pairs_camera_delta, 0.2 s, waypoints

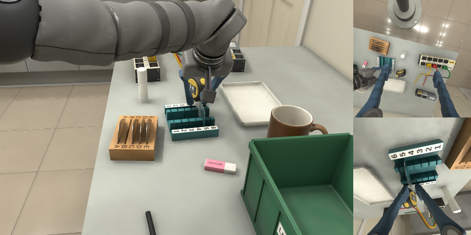R 50 -50 742, -8 45 89, -99 8 -13, 18. L -105 -323 711, -1 84 54, -16 -54 83, 124. Camera 412, 1 -84 -54

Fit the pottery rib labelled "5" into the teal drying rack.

R: position x=+0 y=-8 z=-3
